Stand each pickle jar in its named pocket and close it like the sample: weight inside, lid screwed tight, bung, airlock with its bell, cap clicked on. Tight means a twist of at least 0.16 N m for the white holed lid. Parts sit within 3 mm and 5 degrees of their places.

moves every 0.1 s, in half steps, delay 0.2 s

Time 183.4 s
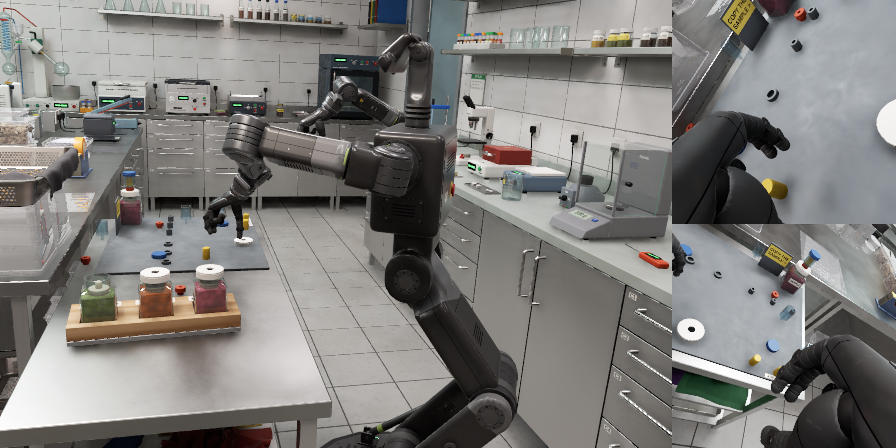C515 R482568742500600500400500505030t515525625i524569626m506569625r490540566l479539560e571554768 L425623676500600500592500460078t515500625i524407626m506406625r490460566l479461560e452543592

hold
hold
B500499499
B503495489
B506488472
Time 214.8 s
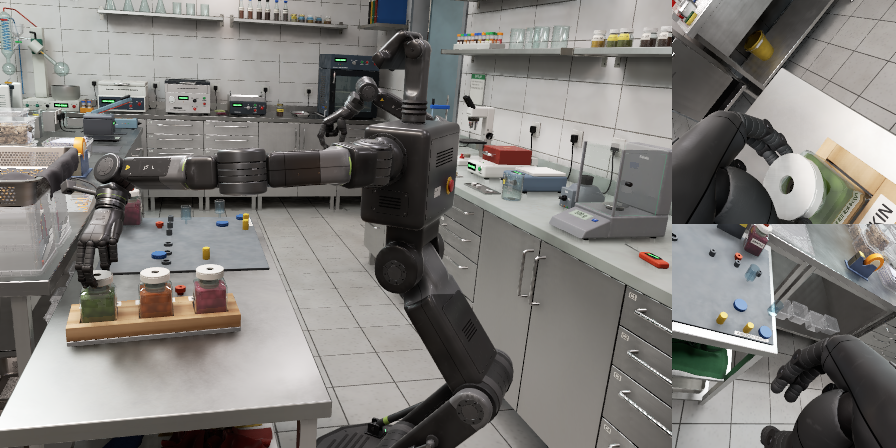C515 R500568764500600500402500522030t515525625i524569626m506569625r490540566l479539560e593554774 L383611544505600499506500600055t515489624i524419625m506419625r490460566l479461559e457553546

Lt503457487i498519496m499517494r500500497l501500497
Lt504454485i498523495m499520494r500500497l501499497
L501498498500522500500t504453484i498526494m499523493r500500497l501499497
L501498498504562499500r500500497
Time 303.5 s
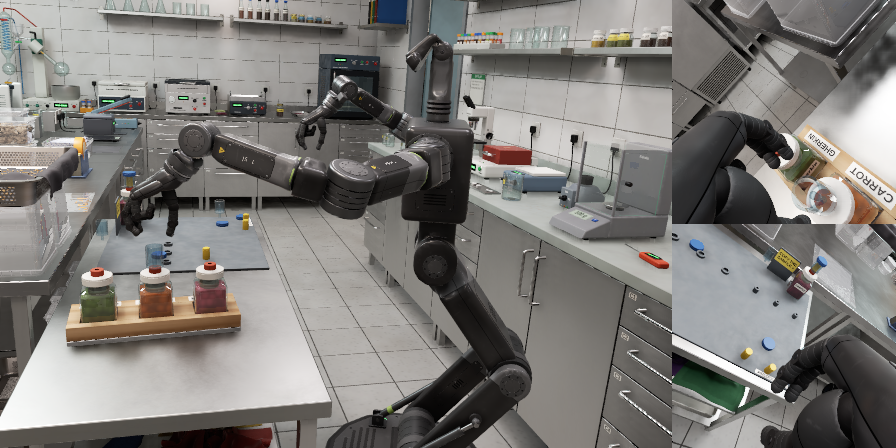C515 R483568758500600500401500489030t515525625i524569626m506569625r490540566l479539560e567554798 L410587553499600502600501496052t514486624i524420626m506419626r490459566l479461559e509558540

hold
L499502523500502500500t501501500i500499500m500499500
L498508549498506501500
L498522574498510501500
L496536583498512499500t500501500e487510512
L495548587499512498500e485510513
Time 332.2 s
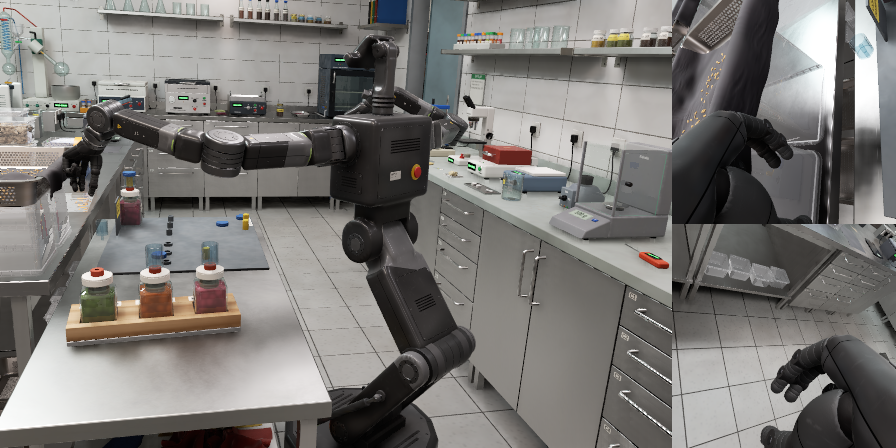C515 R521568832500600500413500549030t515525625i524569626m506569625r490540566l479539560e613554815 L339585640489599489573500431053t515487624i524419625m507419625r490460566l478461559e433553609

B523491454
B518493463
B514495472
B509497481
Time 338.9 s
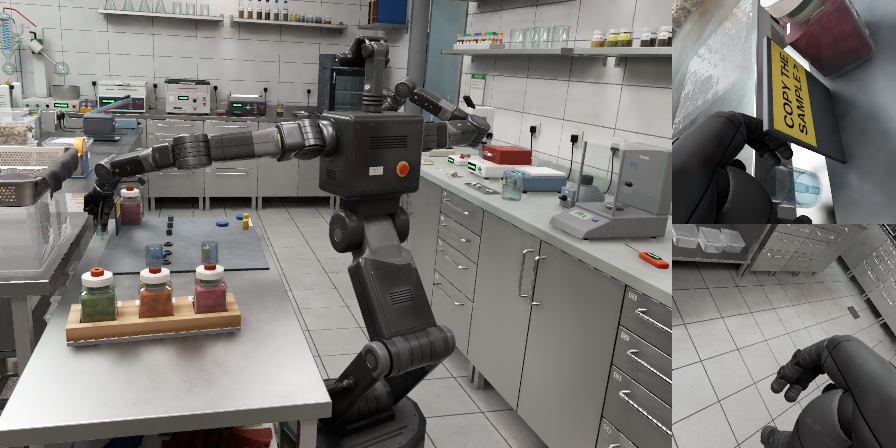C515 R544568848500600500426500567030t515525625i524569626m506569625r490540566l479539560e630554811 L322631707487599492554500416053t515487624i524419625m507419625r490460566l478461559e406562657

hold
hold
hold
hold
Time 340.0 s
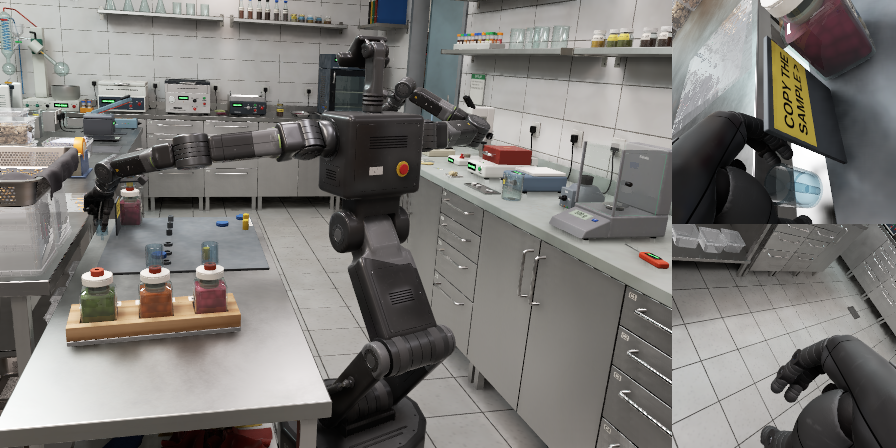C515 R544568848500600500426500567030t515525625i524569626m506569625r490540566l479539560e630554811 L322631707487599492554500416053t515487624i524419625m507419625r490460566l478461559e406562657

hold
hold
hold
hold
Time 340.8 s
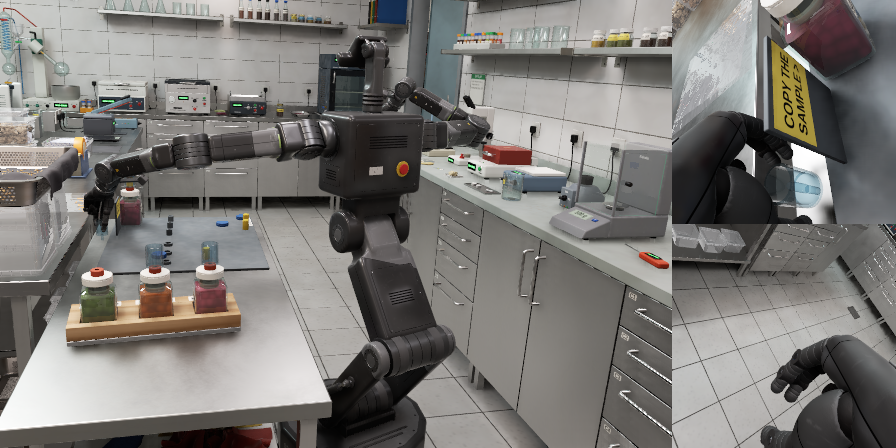C515 R544568848500600500426500567030t515525625i524569626m506569625r490540566l479539560e630554811 L322631707487599492554500416053t515487624i524419625m507419625r490460566l478461559e406562657

hold
hold
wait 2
Lt500497500i500503500m500503500
Lt500495500i500505500m500505500
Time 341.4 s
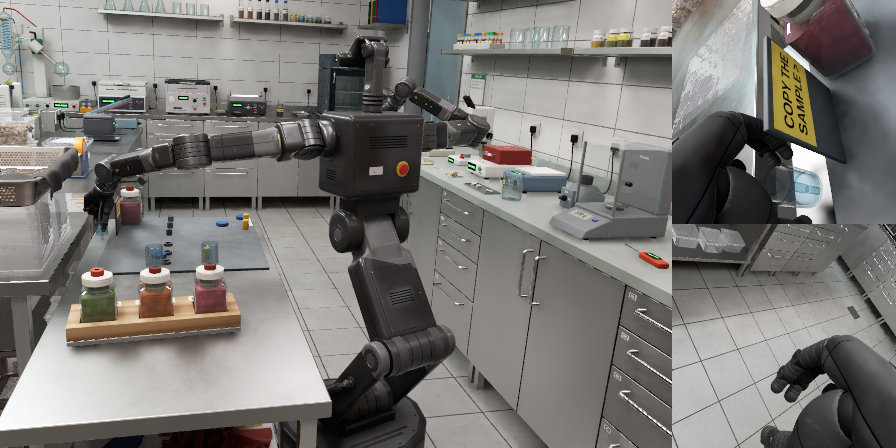C515 R544568848500600500426500567030t515525625i524569626m506569625r490540566l479539560e630554811 L322631707487599492554500416053t515487624i524419625m507419625r490460566l478461559e406562657

Lt500495500m500505500
Lt500496500i500505500m500505500
Lt500496500i500504500m500505500
Lt500496500i500504500m500505500
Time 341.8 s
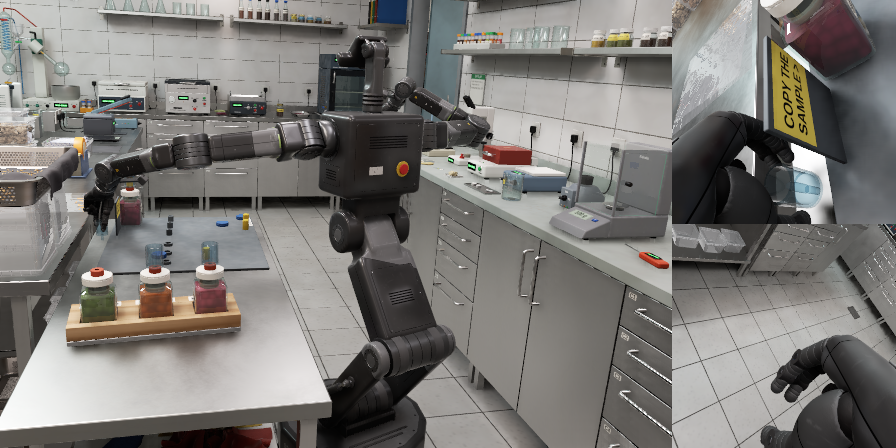C515 R544568848500600500426500567030t515525625i524569626m506569625r490540566l479539560e630554811 L322631707487599492554500416044t515483624i524424625m507424625r490460566l478461559e406562657

Lt500496500i500504500m500505500
Lt500496500i500504500m500505500
Lt500496500i500504500m500505500
Lt499501500i500504500m500501500
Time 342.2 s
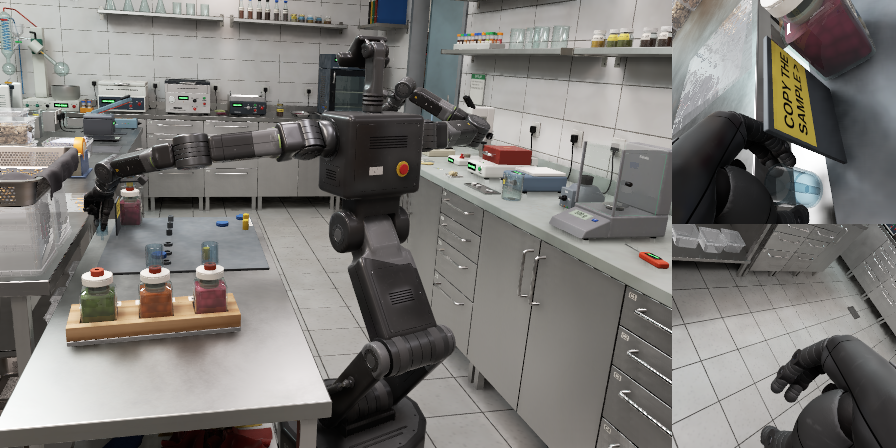C515 R544568848500600500426500567030t515525625i524569626m506569625r490540566l479539560e630554811 L322631707487599492554500416034t515478624i524429625m507430625r490460566l478461559e406562657

Lt500499499i499500500m500501499
Lt500493499i499501500m500503499r500500499
L501498502t501489498i499502499m500504498r500500497l501500497
hold
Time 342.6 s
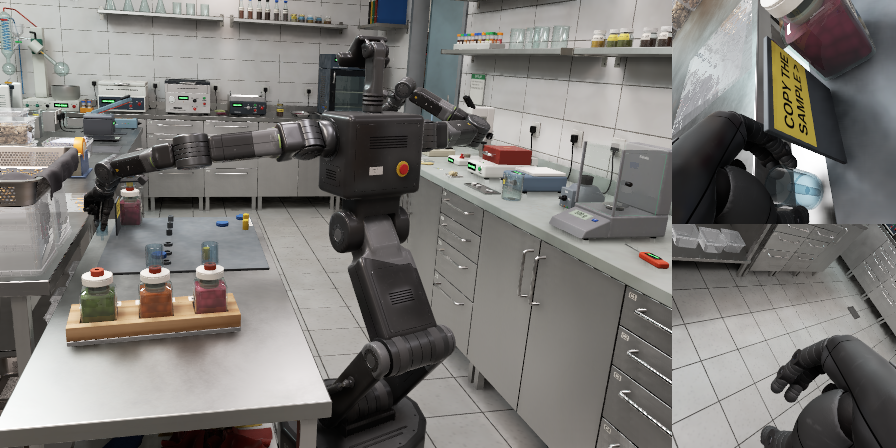C515 R544568848500600500426500567030t515525625i524569626m506569625r490540566l479539560e630554811 L322631707487599492554500416032t515479624i524431625m507432625r490460566l478461559e406562657

Li500504499m499505498r500500497
Lm499505499r500500497l501500498
Lt500492499l501499498
Lm500505499r500500497l500500498
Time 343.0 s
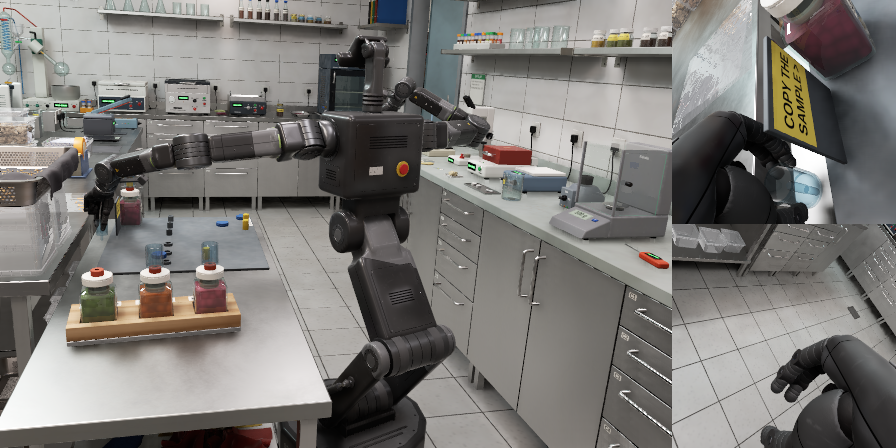C515 R544568848500600500426500567030t515525625i524569626m506569625r490540566l479539560e630554811 L322631707487599492554500416030t516476624i524431625m506432625r490460562l479460556e406562657

Ll500500498
Lr500499497l500500498
hold
hold
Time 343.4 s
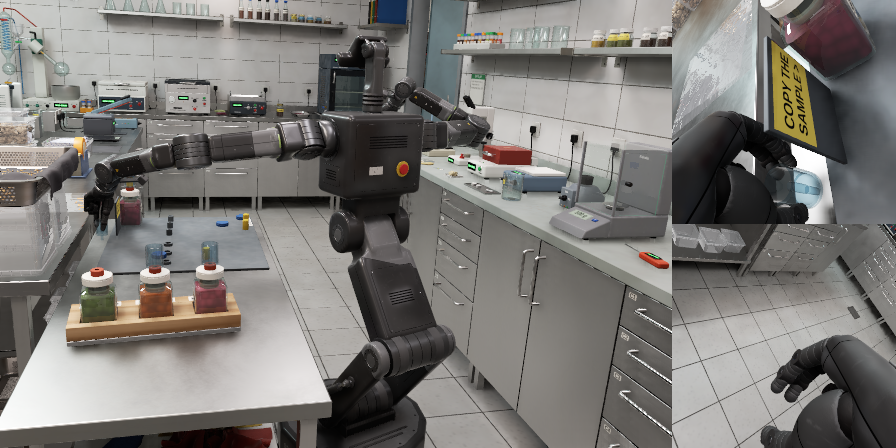C515 R544568848500600500426500567030t515525625i524569626m506569625r490540566l479539560e630554811 L322631707487599492554500416030t516477624i524431625m506433625r490460559l479460553e406562657

Lr500499498l500499499
L502494501
L502490501
L501482502r499499499l500499499
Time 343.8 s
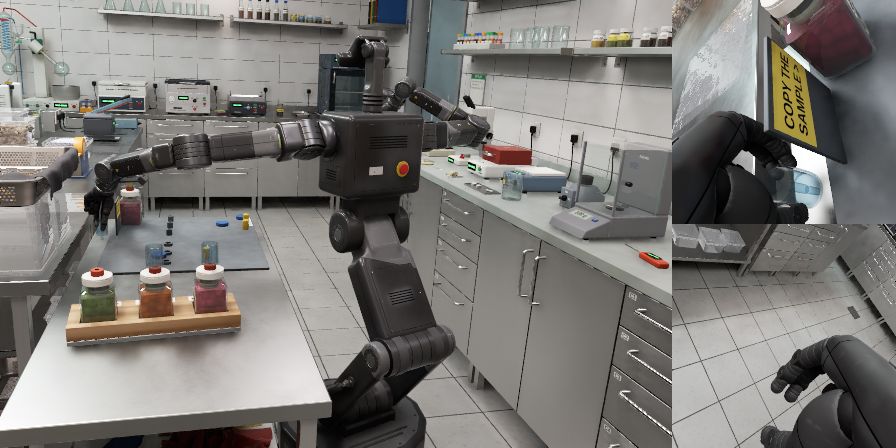C515 R544568848500600500426500567030t515525625i524569626m506569625r490540566l479539560e630554811 L322631707487599492554500416030t516477624i524431625m506433625r490459557l478459552e406562657

L501474502
L501466502
L502462499
L502472499
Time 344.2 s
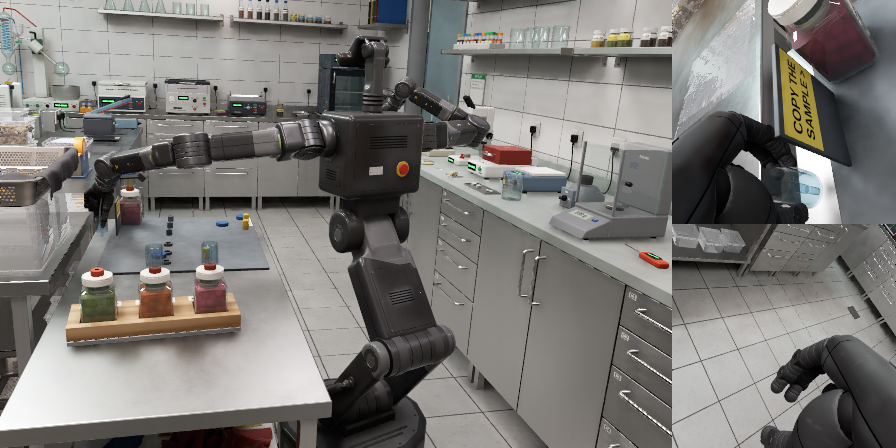C515 R544568848500600500426500567030t515525625i524569626m506569625r490540566l479539560e630554811 L322627707487599492554500416030t516477624i524431625m506433625r490458556l478458551e406561656

hold
hold
hold
hold
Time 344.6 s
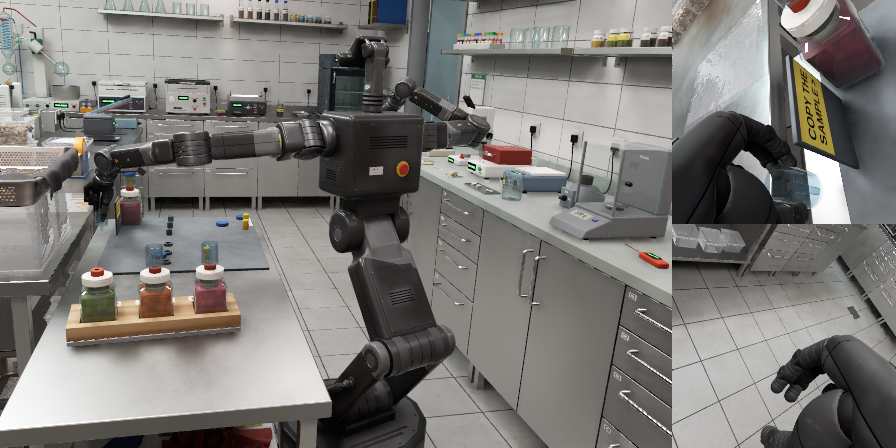C515 R544568848500600500426500567030t515525625i524569626m506569625r490540566l479539560e630554811 L322623707487599492554500416030t516477624i524431625m506433625r490458556l478458551e407559655

L501498502
hold
hold
hold
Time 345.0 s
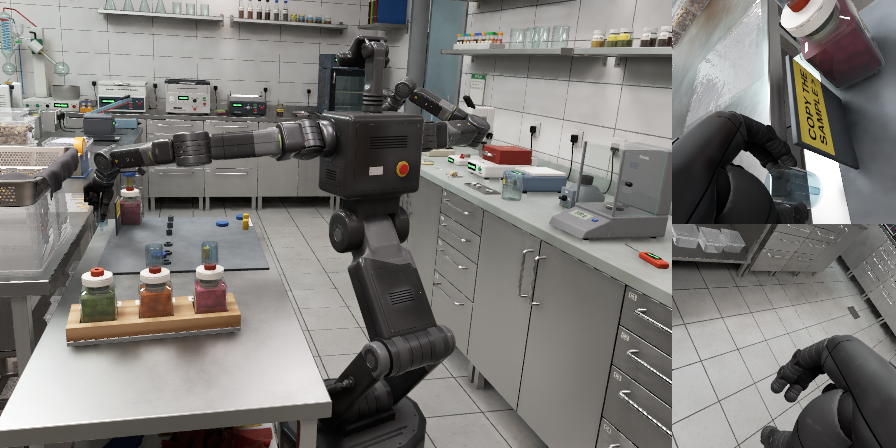C515 R544568848500600500426500567030t515525625i524569626m506569625r490540566l479539560e630554811 L322623707487599492554500416030t516477624i524431625m506433625r490458556l478458551e407559655

Lt499492498m500504499r500499500
hold
hold
hold
hold
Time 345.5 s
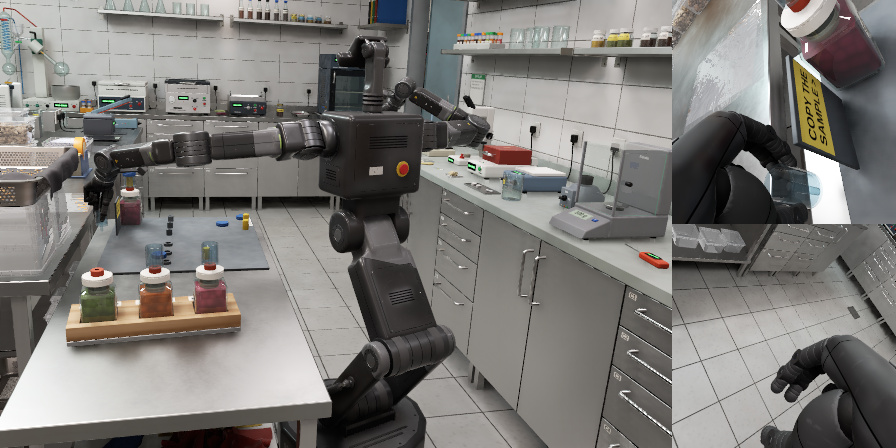C515 R544568848500600500426500567030t515525625i524569626m506569625r490540566l479539560e630554811 L322623707487599492554500416030t515477624i524431625m506432626r490457556l478458551e407559655

hold
hold
hold
hold
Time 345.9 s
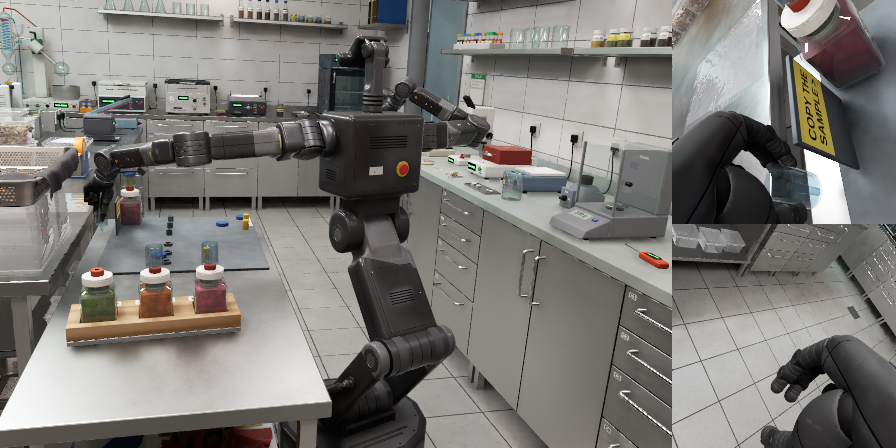C515 R544568848500600500426500567030t515525625i524569626m506569625r490540566l479539560e630554811 L322623707487599492554500416030t515477624i524431625m506432626r490457556l478458551e407559655

hold
hold
hold
hold
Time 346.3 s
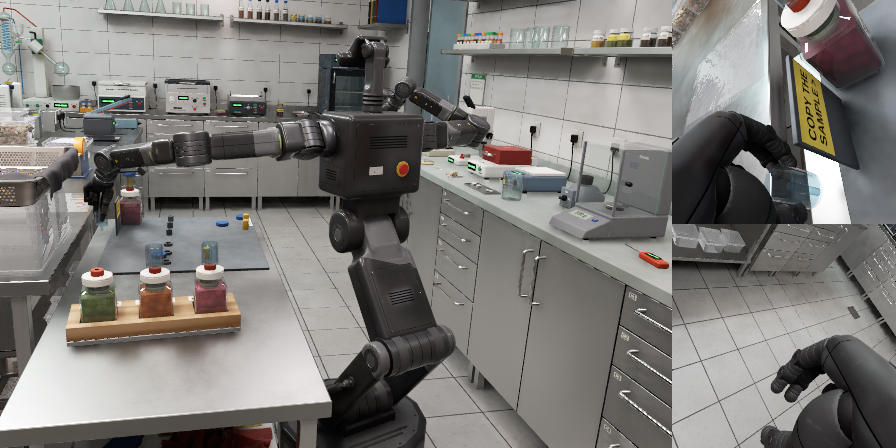C515 R544568848500600500426500567030t515525625i524569626m506569625r490540566l479539560e630554811 L322623707487599492554500416030t515477624i524431625m506432626r490457556l478458551e407559655

hold
hold
hold
hold
hold
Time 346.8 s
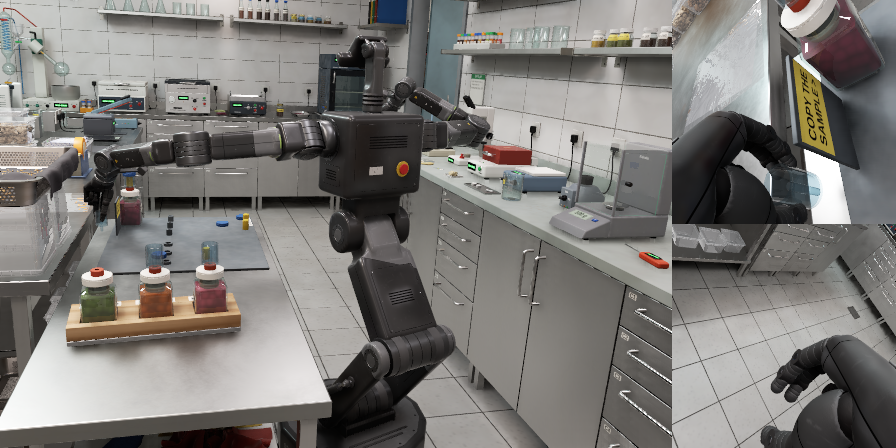C515 R544568848500600500426500567030t515525625i524569626m506569625r490540566l479539560e630554811 L322623707487599492554500416030t515477624i524431625m506432626r490457556l478458551e407559655

hold
hold
hold
Lt501492499
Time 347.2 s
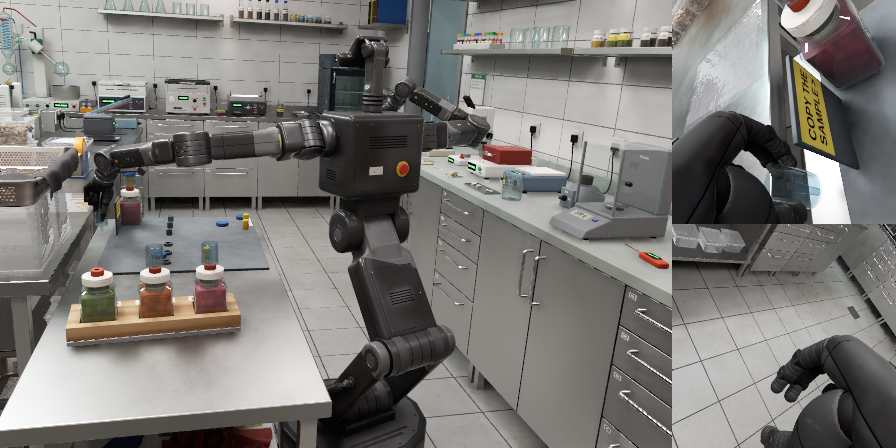C515 R544568848500600500426500567030t515525625i524569626m506569625r490540566l479539560e630554811 L322623707487599492554500416030t515477624i524431625m506432626r490457556l478458551e407559655

hold
hold
hold
hold
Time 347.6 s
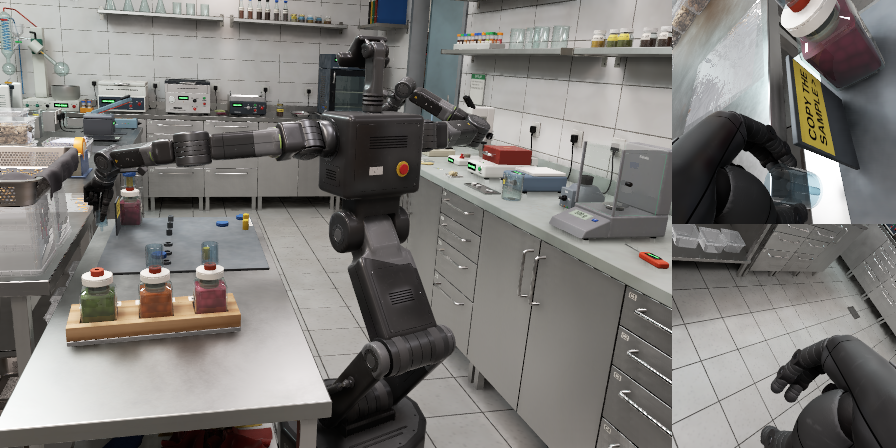C515 R544568848500600500426500567030t515525625i524569626m506569625r490540566l479539560e630554811 L322623707487599492554500416030t515477624i524431625m506432626r490457556l478458551e407559655

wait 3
L504470501
L506438500500496500500
L509404501500494500500
L511390501499492498500
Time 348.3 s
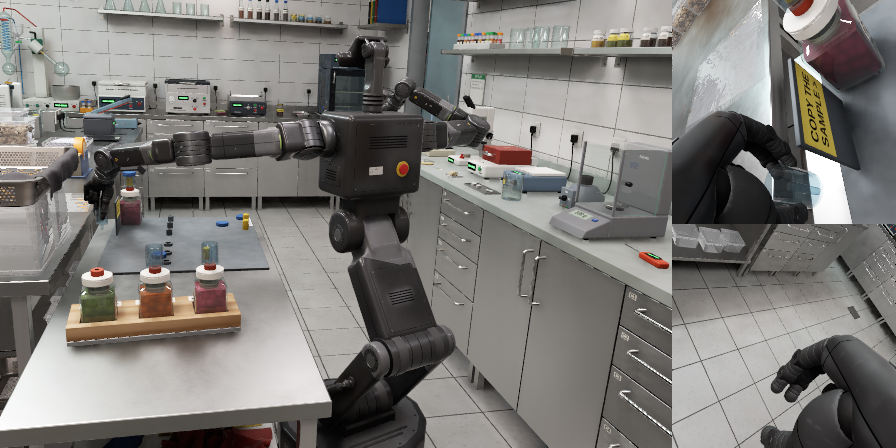C515 R544568848500600500426500567030t515525625i524569626m506569625r490540566l479539560e630554811 L322622707487599492554500416030t515477624i524431625m506432626r490457556l478458551e407559655

L511384501499492498500
L511384501499492498500
L513390500501492498500
L511402495501492498500
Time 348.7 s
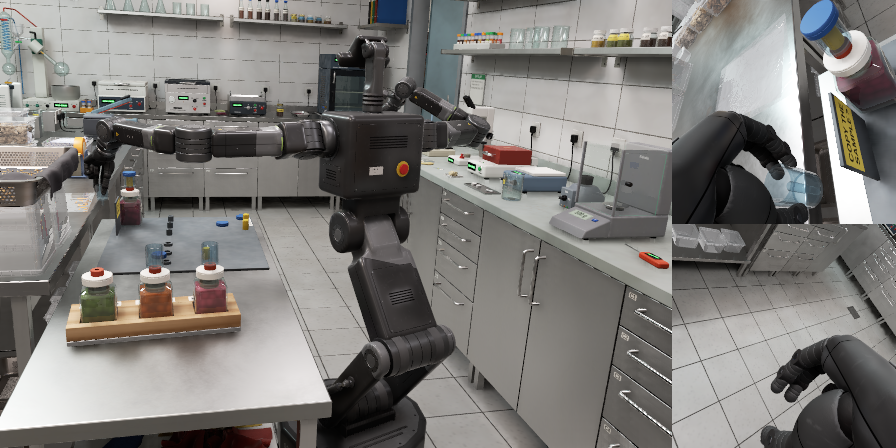C515 R544568848500600500426500567030t515525625i524569626m506569625r490540566l479539560e630554811 L324602707488599491558500418030t515477624i524431625m506432626r490457556l478458551e408555652

L510438484
L509478474499498498500
L509510468
L507524469
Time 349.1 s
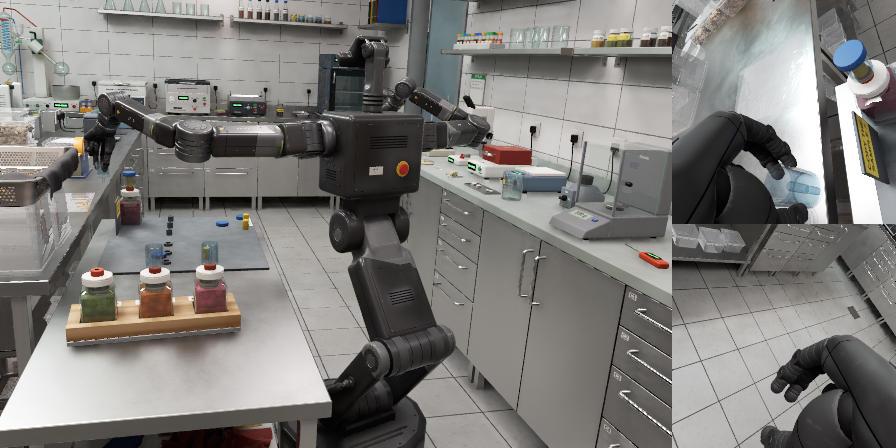C515 R544568848500600500426500567030t515525625i524569626m506569625r490540566l479539560e630554811 L326584704490599491562499421030t515477624i524431625m506432626r490457556l478458551e408554651

L504520480
hold
hold
L501498502
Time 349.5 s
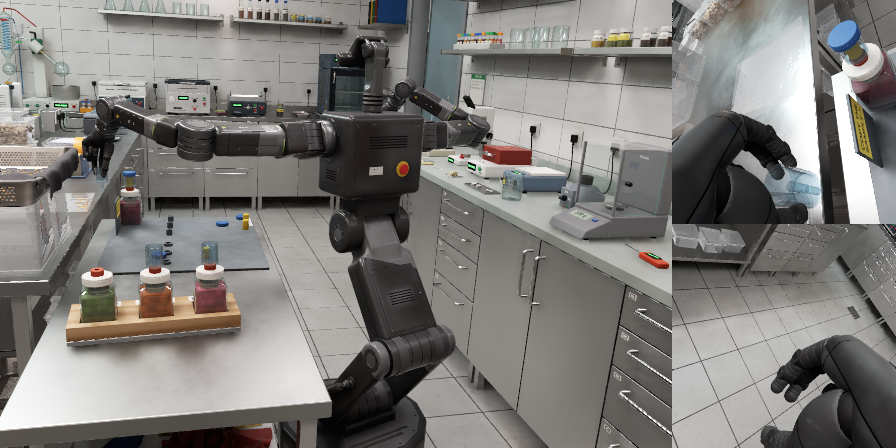C515 R544568847500600500426500567030t515525625i524569626m506569625r490540566l479539560e630554811 L327587699490599491562499422030t515477624i524431625m506432626r490457556l478458551e411552647

hold
hold
hold
hold
B494503507
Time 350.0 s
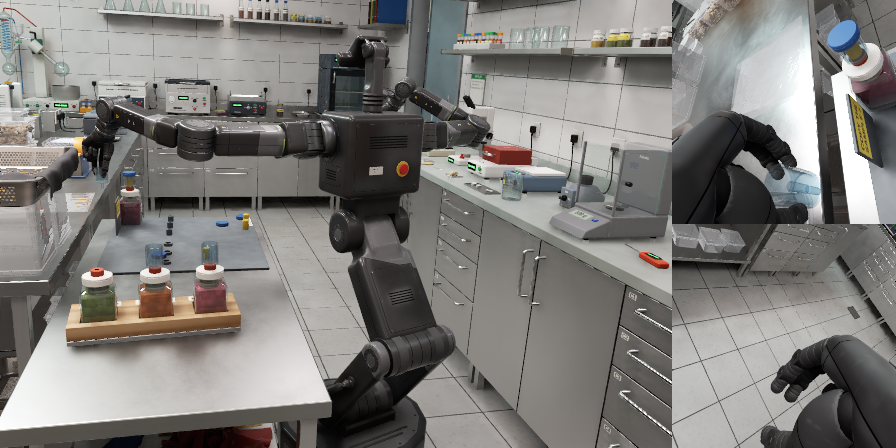C515 R544568848500600500426500567030t515525625i524569626m506569625r490540566l479539560e630554811 L327587699490599491562499421030t515477624i524431625m506432626r490457556l478458551e411552647

B484507518
B473511531
B463515543
B453519553
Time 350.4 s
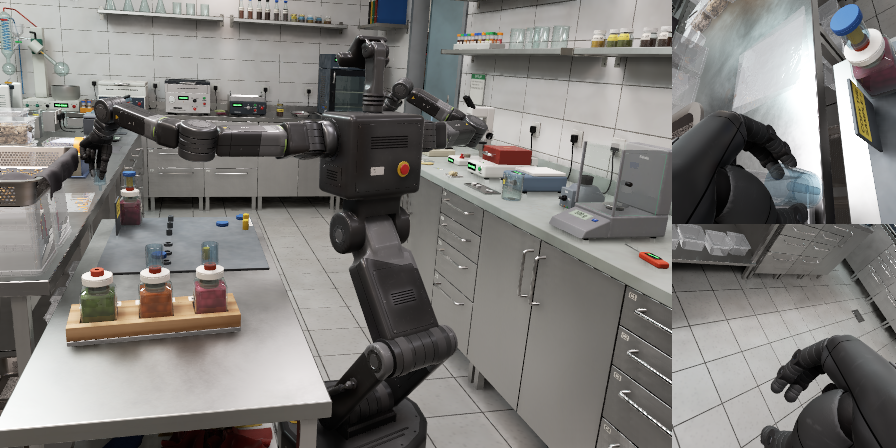C515 R540569845500600499424500565030t515525625i524569626m506569625r490540566l479539560e628554811 L328587689491599490565498424030t515477624i524431625m506432626r490457556l478458551e413552641

B447522560
B443523565
B441523568
B441522567
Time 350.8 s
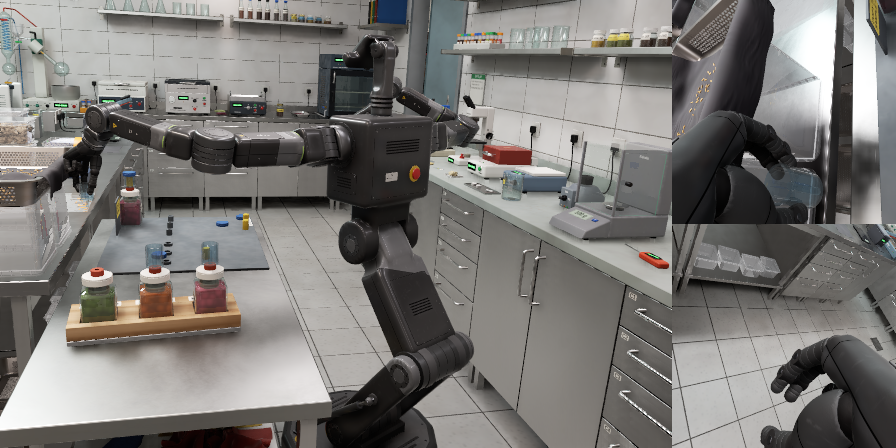C515 R525568822500600500414500551030t515525625i524569626m506569625r490540566l479539560e619554804 L341587633492599489576499435030t515477624i524431625m506432626r490457556l478458551e431552604

B444521564
B450519558
B457517550
B467514539
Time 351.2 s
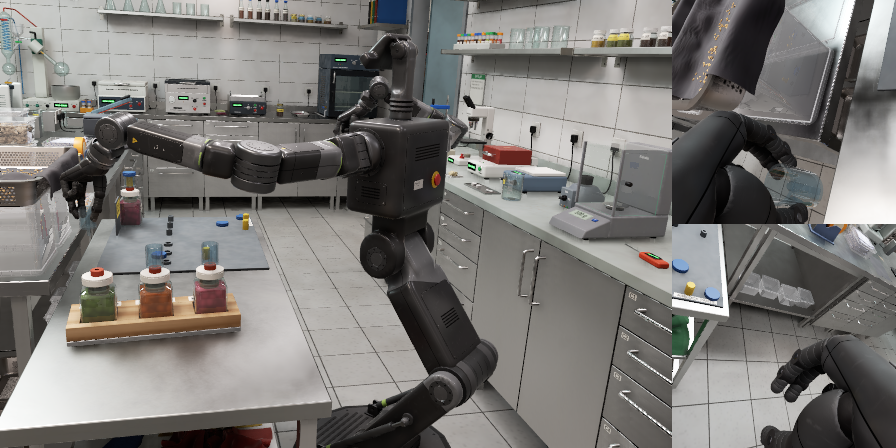C515 R512567793500600500406500534030t515525625i524569626m506569625r490540566l479539560e606554795 L368587572494599488587499451030t515477624i524431625m506432626r490457556l478458551e462552561

B477510526
L493500511498500499500 B488505514
hold
hold
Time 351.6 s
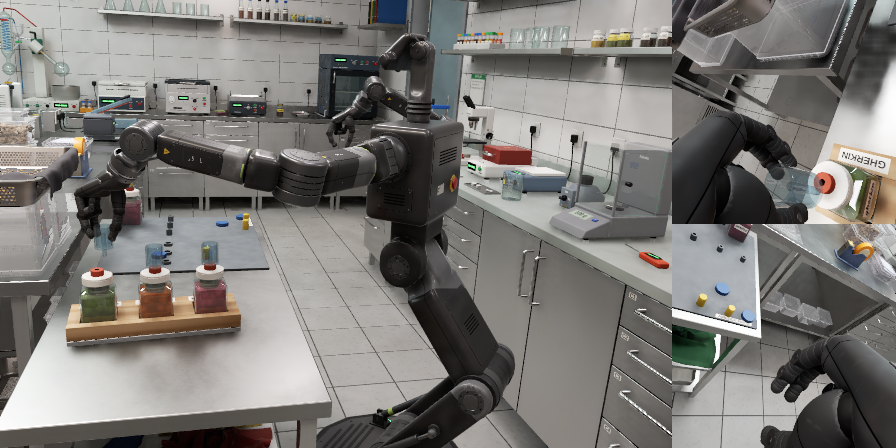C515 R507567778500600500403500524030t515525625i524569626m506569625r490540566l479539560e599554788 L387587544495599488592499461030t515477624i524431625m506432626r490457556l478458551e485552539

hold
hold
hold
hold
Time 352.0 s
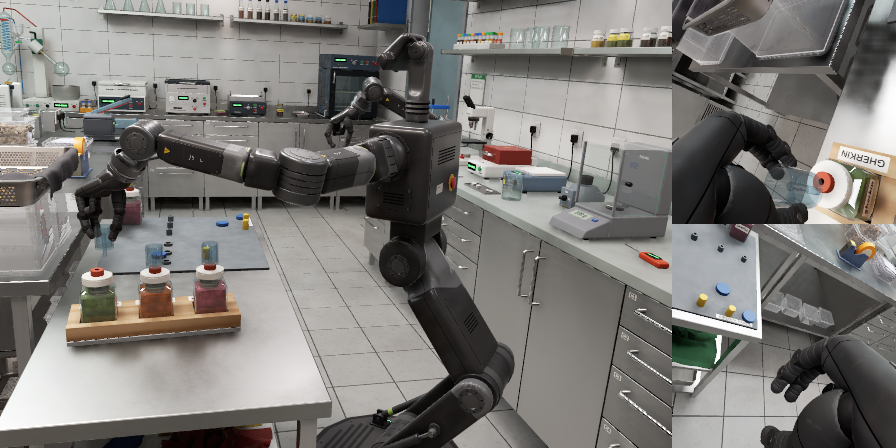C515 R506568778500600500403500523030t515525625i524569626m506569625r490540566l479539560e599554787 L387587544496599487592498461030t515477624i524431625m506432626r490457556l478458551e486552538

hold
hold
hold
hold
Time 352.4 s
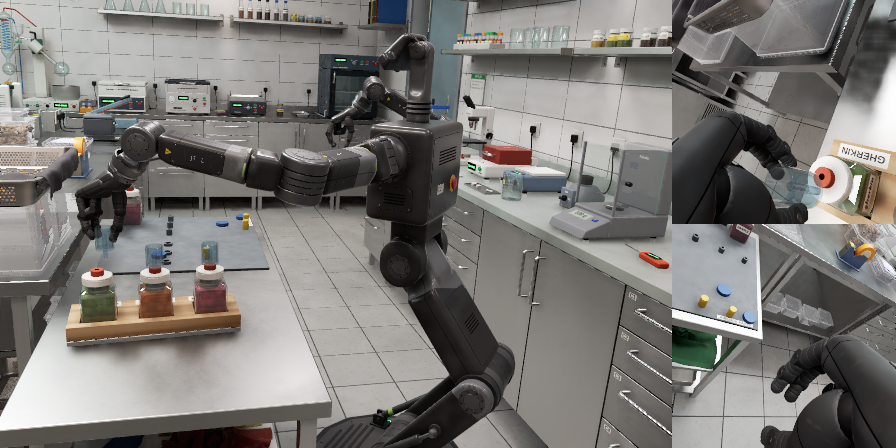C515 R507568777500600500403500523030t515525625i524569626m506569625r490540566l479539560e599554787 L388587542496599487592499461030t515477624i524431625m506432626r490457556l478458551e486552537

hold
hold
hold
hold
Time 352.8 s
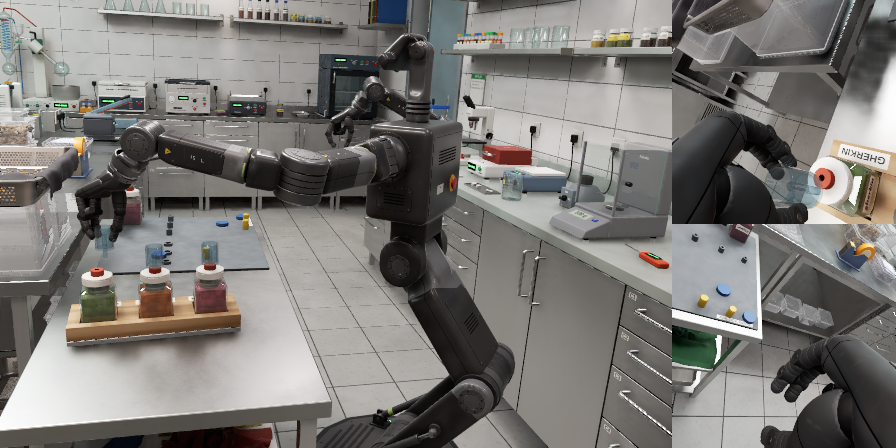C515 R507568778500600500403500523030t515525625i524569626m506569625r490540566l479539560e599554787 L387587543496599487592499461030t515477624i524431625m506432626r490457556l478458551e486552537

hold
hold
hold
hold
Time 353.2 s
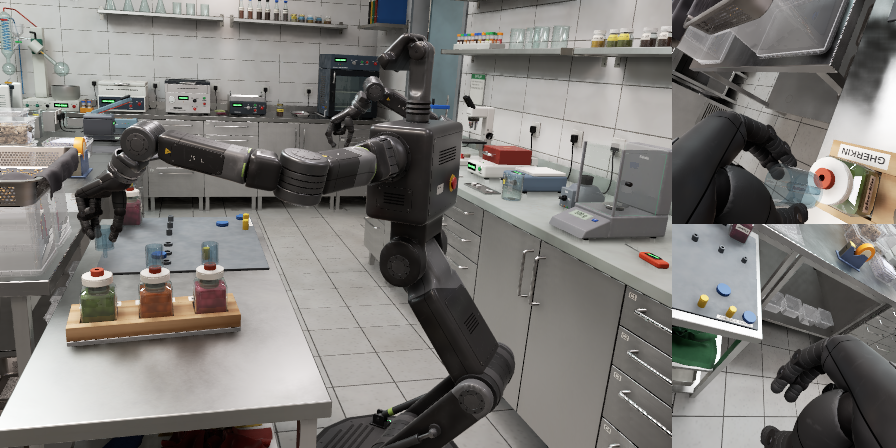C515 R507568778500600500403500523030t515525625i524569626m506569625r490540566l479539560e599554787 L387587543496599487592499461030t515477624i524431625m506432626r490457556l478458551e486552537

hold
L478506509500498500500
L461516516500496500500
L465518517500496500500
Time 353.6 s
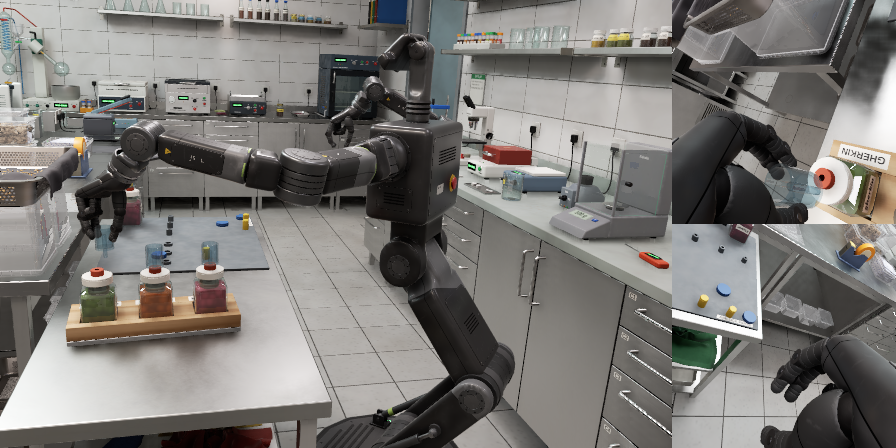C515 R507568778500600500403500523030t515525625i524569626m506569625r490540566l479539560e599554787 L387587543496599487592499461030t515477624i524431625m506432626r490457556l478458551e486552537

L483514507
hold
hold
hold
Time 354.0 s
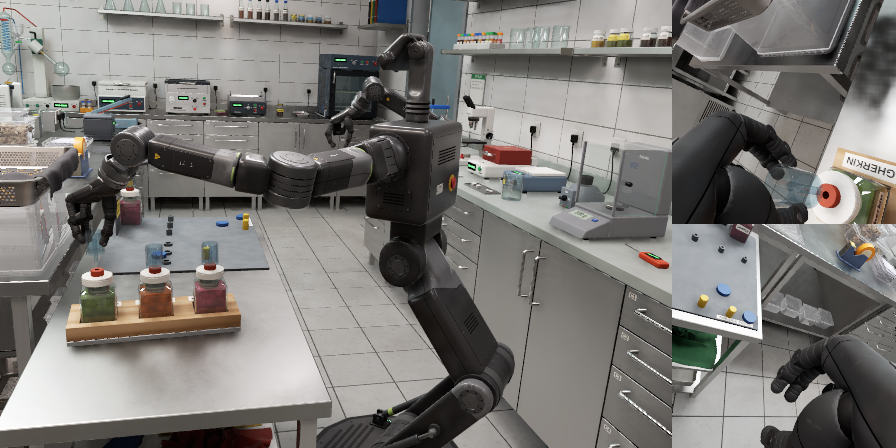C515 R506568778500600500403500523030t515525625i524569626m506569625r490540566l479539560e599554787 L381591545496599487593499463030t515477624i524431625m506432626r490457556l478458551e481554541

hold
hold
hold
hold
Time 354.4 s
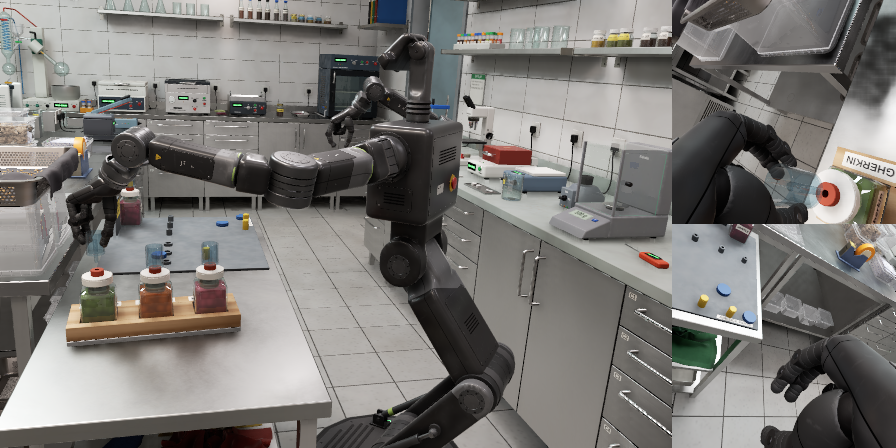C515 R507568778500600500403500523030t515525625i524569626m506569625r490540566l479539560e599554787 L382591545496599487593499463030t515477624i524431625m506432626r490457556l478458551e481554541

hold
hold
hold
hold
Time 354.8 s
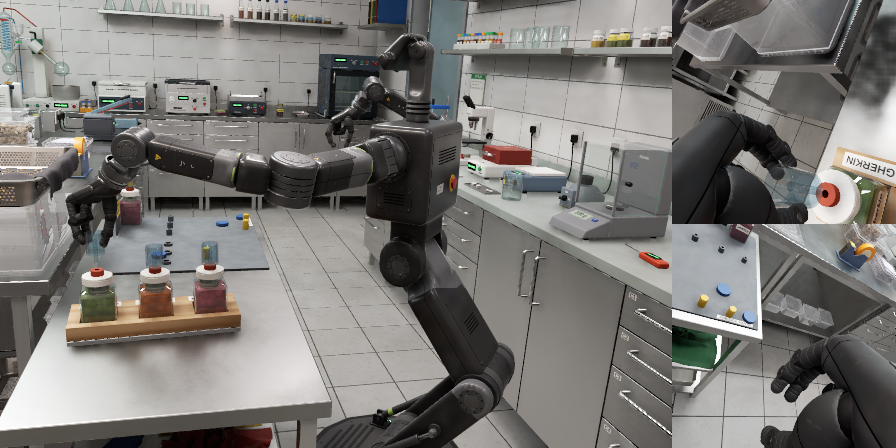C515 R507568778500600500403500523030t515525625i524569626m506569625r490540566l479539560e599554787 L382591545496599487593499463030t515477624i524431625m506432626r490457556l478458551e481554541

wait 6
L502506501501500502500
L502512501
L502514501499500502500
L501512502
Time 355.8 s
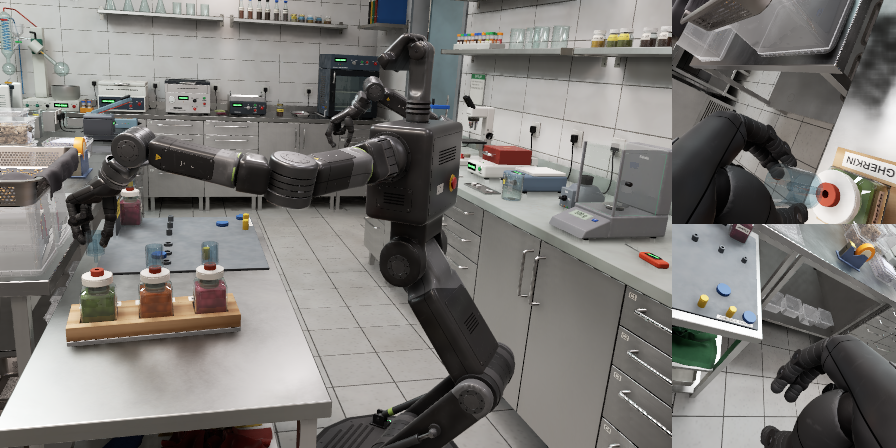C515 R506568778500600500403500523030t515525625i524569626m506569625r490540566l479539560e599554787 L382591545496599487593499463030t515477624i524431625m506432626r490457556l478458551e482554540

L500510500
L500510500
L501516502
L501520502
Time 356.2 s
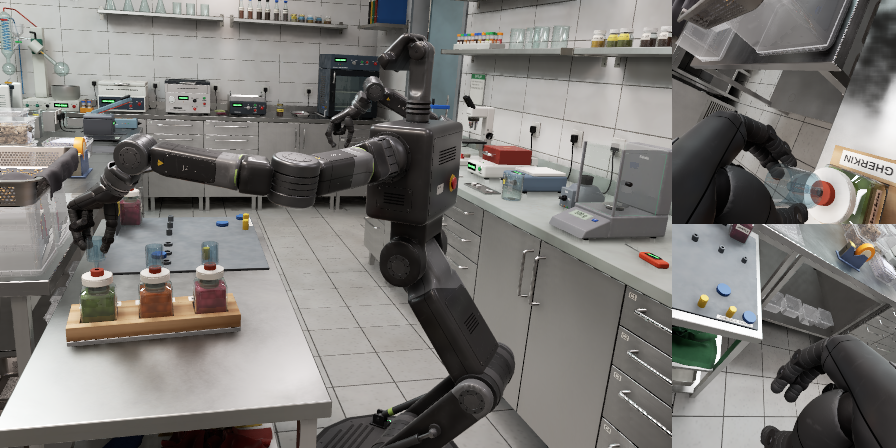C515 R507568778500600500403500523030t515525625i524569626m506569625r490540566l479539560e599554787 L382594545495599487593500463030t515477624i524431625m506432626r490457556l478458551e483554540

L502522501
L501516502
L501508502
hold
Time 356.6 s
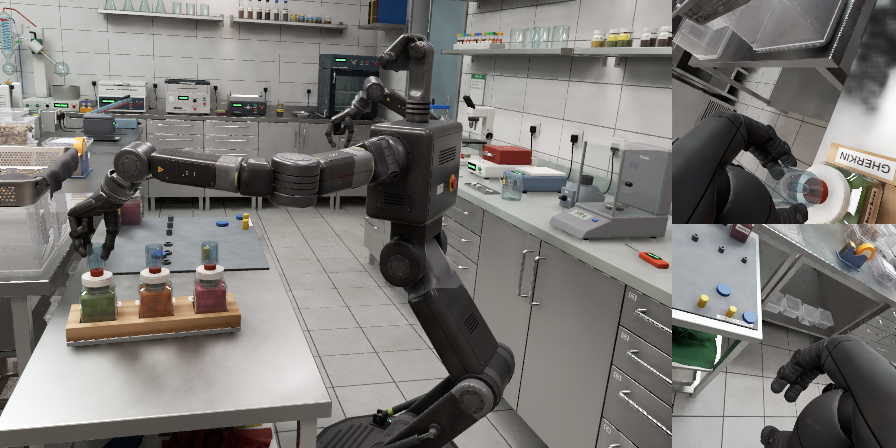C515 R507568778500600500403500523030t515525625i524569626m506569625r490540566l479539560e599554787 L382598544495599487593500463030t515477624i524431625m506432626r490457556l478458551e483554539

hold
hold
hold
hold
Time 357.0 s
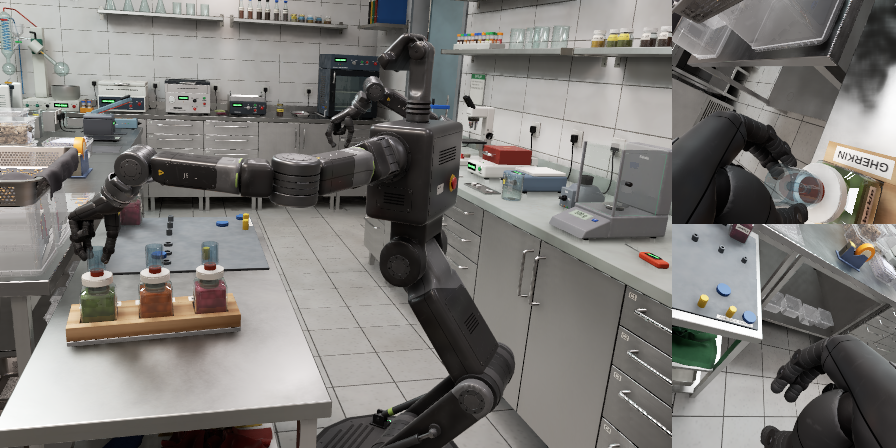C515 R507568778500600500403500523030t515525625i524569626m506569625r490540566l479539560e599554787 L382599544495599487593500463030t515477624i524431625m506432626r490457556l478458551e483554539

hold
hold
hold
hold
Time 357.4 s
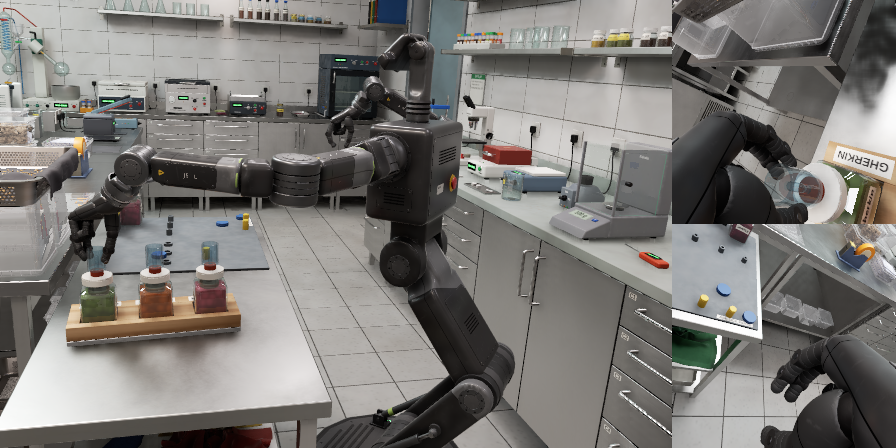C515 R507568778500600500403500523030t515525625i524569626m506569625r490540566l479539560e599554787 L382599544495599487593500463030t515477624i524431625m506432626r490457556l478458551e483554539

hold
hold
hold
Lt500496499i500502500m500502499
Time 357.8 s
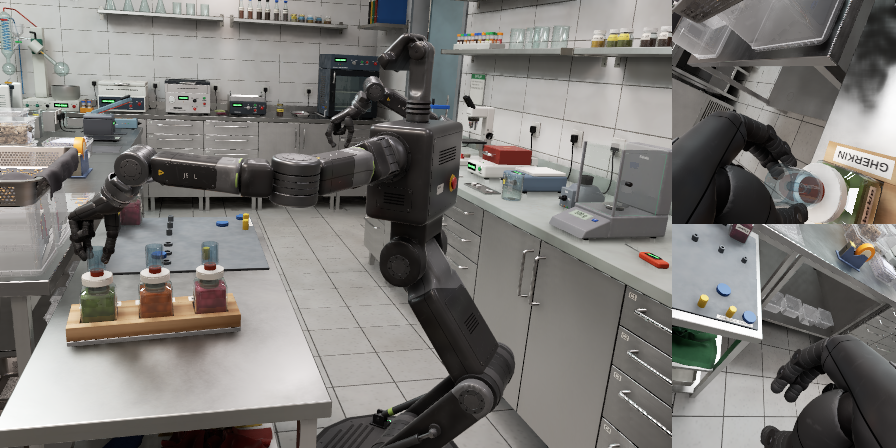C515 R507568778500600500403500523030t515525625i524569626m506569625r490540566l479539560e599554787 L382599544495599487593500463030t515477624i524431625m506432626r490457556l478458551e483554539

Lt500499500i500501500m500501500
Lt500501500i500499500m500499500
Lt500502500i500498500m500498500
Lt500502500i500497500m500497500
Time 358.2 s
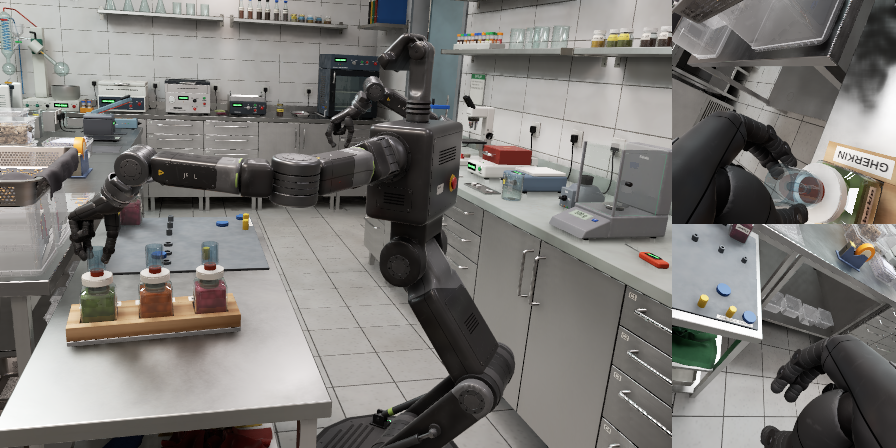C515 R507568778500600500403500523030t515525625i524569626m506569625r490540566l479539560e599554787 L382599544495599487593500463031t515477624i524431625m506432626r490457556l478458551e483554539

Lt500503500i500497500m500497500
Lt500507500i500492500m500490500r500501504l500501503
Lt500507500i500492500m500490500
Lr500502506l501502506
